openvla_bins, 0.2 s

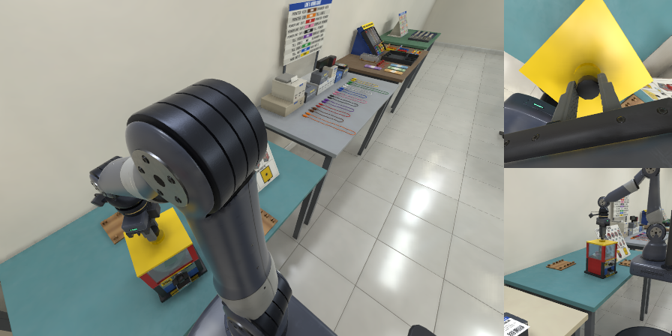R -283 178 578, 0 72 70, -23 -68 70, 30. Base. Camera 1560, 0 -72 -70

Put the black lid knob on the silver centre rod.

128 128 128 128 189 187 47 128 128 128
